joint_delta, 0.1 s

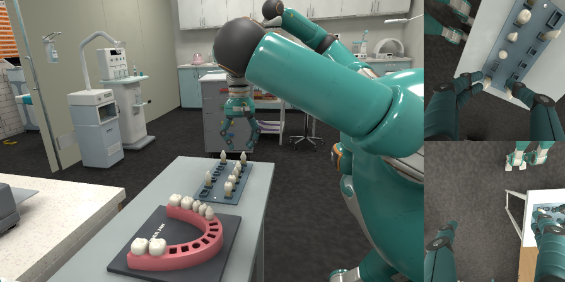R joints 154 100 -88 112 -56 113 140, 371 -327 253, 0 0 -100, 0 100 0, 126, tips 0 -75 146, 12 74 147, -12 74 147. L joints 145 34 -95 92 -60 78 107, 437 -69 96, 0 1 -100, 91 42 0, 39, tips 0 29 146, 12 -27 146, -12 -27 147. Torso joints 378. Base. Camera 272 701 391, 30 -89 -34, -95 -30 -6

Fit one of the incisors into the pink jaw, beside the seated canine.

R500500500500500500501500i500500500m500500500 L490438511442493505458499t500500500i500500500m500500500
